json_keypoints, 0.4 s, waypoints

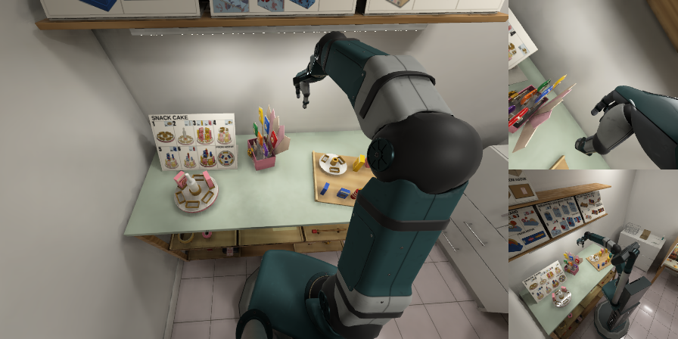R 649 221 404, 8 -12 -99, 86 51 1, 34, tips 15 13 125, 15 81 126, 7 44 74. Base. Head 19 54. Camera 10 197 774, 56 19 -80, 33 -95 0
{"arm": {"points": [639.1, 235.7, 522.6, 625.7, 207.6, 403.6, 672.5, 235.3, 404.2], "thumb": [15.3, 12.7, 124.6], "index": [15.1, 80.6, 125.6], "middle": [6.6, 43.6, 73.7]}, "base": [0.0, 0.0, 0.000], "head": [0.331, 0.934]}

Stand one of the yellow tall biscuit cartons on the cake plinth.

{"arm": {"points": [651.1, 89.1, 513.6, 630.2, 65.9, 394.6, 682.7, 81.2, 395.0], "thumb": [15.3, 12.0, 124.5], "index": [15.1, 81.5, 125.5], "middle": [6.6, 43.6, 73.8]}, "base": [0.1, 0.0, 0.000]}
